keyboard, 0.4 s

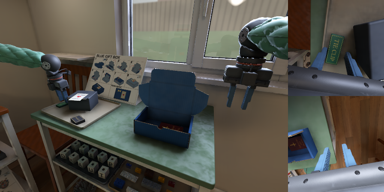R 311 189 412, 0 100 0, 92 0 -39, 32. L -449 321 716, 6 99 11, 86 0 -51, 46. Base. Camera 1121, 1 37 93, 100 -2 0

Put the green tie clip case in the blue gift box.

L> d2 f18
